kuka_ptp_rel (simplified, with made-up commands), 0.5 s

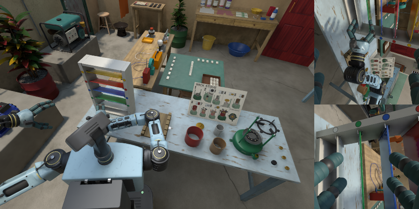R joints 83 1 -96 103 5 -82 107, 507 163 238, 91 32 -25, 31 -15 94, 55, tips 19 -36 131, 19 35 131, -19 35 131, -19 -35 131. L joints 95 130 -47 129 -33 75 -19, 289 333 438, 65 -53 -55, 48 -28 84, 112, tips 19 66 131, 19 -66 131, -19 -66 131, -19 66 131. Torso joints 631. Base. Camera -252 -185 1098, 68 -5 -73, -4 -100 3

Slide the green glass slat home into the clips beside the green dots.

END
